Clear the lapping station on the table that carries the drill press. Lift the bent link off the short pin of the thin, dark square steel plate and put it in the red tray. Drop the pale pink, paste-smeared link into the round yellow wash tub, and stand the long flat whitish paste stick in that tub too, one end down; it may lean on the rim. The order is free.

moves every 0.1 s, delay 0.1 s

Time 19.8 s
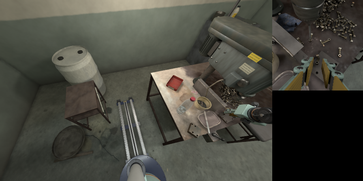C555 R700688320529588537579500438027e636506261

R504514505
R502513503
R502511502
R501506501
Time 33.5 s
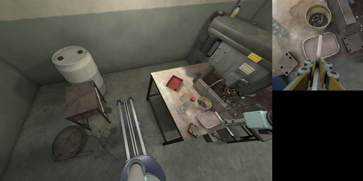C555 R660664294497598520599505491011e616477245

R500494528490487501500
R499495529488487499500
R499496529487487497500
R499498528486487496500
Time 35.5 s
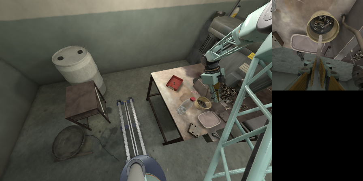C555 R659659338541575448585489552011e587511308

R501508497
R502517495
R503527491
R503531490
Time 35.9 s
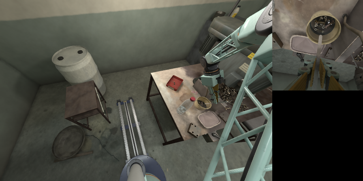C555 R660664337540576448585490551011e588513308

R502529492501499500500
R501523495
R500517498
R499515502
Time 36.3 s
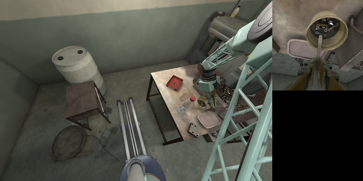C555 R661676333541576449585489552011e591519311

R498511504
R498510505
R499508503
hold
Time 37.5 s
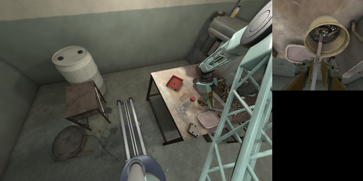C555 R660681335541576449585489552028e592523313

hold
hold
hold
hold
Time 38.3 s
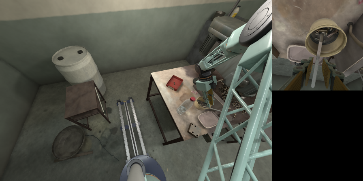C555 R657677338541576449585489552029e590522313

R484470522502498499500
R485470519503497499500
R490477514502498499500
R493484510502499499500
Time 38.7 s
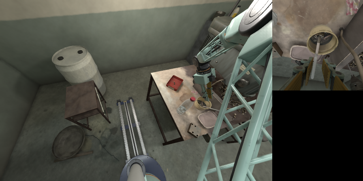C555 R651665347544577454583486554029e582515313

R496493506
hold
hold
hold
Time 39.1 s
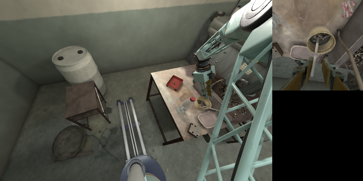C555 R650662349544577455582484555029e579512312

hold
hold
hold
hold
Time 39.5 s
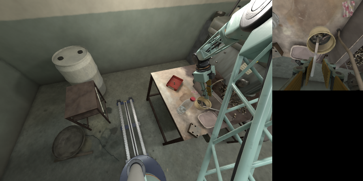C555 R650662349544577455582485554029e579512312

hold
hold
hold
hold
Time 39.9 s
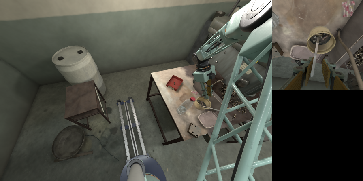C555 R650662349544577455582485554029e579512312

hold
hold
hold
hold
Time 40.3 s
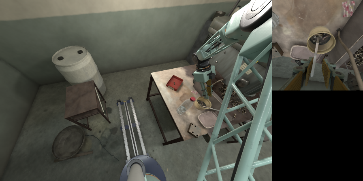C555 R650662349544577455582485554029e579512312

hold
hold
hold
hold
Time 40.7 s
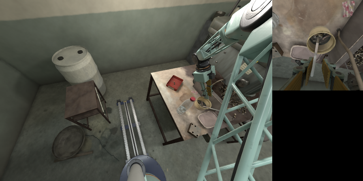C555 R650662349544577455582485554029e579512312

hold
hold
hold
hold
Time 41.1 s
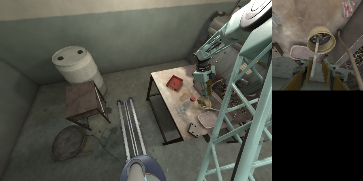C555 R650662349544577455582485554029e579512312

hold
hold
hold
hold
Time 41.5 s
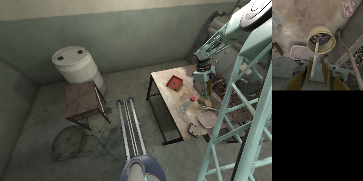C555 R650662349544577455582485554029e579512312

hold
hold
hold
hold
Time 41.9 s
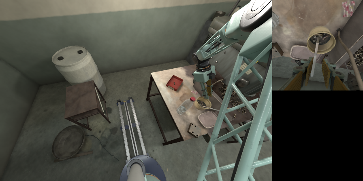C555 R650662349544577455582485554029e579512312

hold
hold
hold
hold
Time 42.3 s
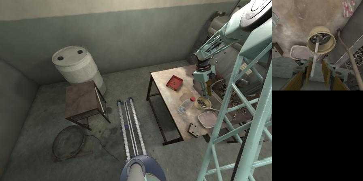C555 R650662349544577455582485554029e579512312

hold
hold
hold
hold
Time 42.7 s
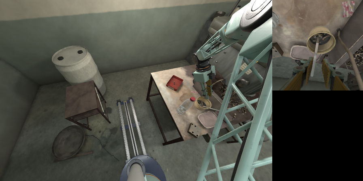C555 R650662349544577455582485554029e579512312

hold
hold
hold
hold
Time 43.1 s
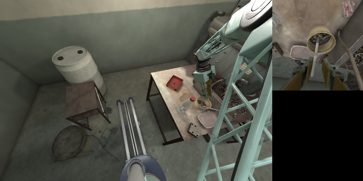C555 R650662349544577455582485554029e579512312

hold
hold
hold
hold
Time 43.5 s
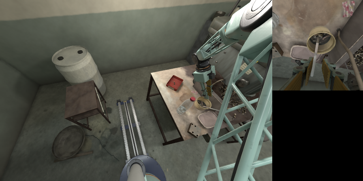C555 R650662349544577455582485554029e579512312

hold
hold
hold
hold
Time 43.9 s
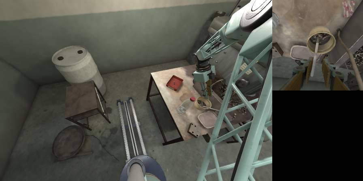C555 R650662349544577455582485554029e579512312

hold
hold
hold
hold
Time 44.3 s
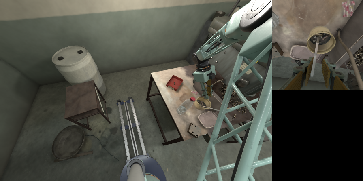C555 R650662349544577455582485554029e579512312

hold
hold
hold
hold
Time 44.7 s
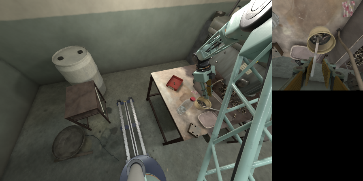C555 R650662349544577455582485554029e579512312

hold
hold
hold
hold
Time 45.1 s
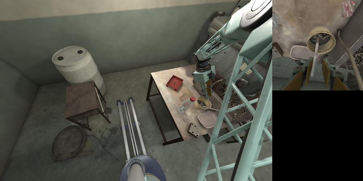C555 R650662349544577455582485554029e579512312

done
